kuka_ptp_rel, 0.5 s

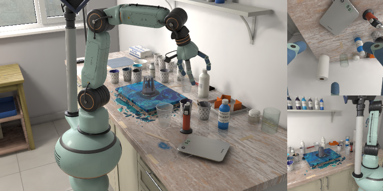R joints 54 0 89 18 73 -104, 338 -331 1319, 34 -8 -94, 65 74 18, 111, tips 0 -65 147, 54 31 147, -54 31 147. Torso joints 311. Base. Camera -422 -1382 1800, 40 82 -41, 89 -45 -2

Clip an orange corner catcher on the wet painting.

PTP_REL {A1 -15.97, A2 2.67, A3 4.26, A4 -6.12, A5 -12.62, A6 20.20}
GRIP(75.0)
SET_thumb({thumb_x 0.0, thumb_y 12.4, thumb_z -0.1})
SET_index({index_x -15.4, index_y -9.3, index_z -0.2})
SET_middle({middle_x 15.4, middle_y -9.3, middle_z -0.2})
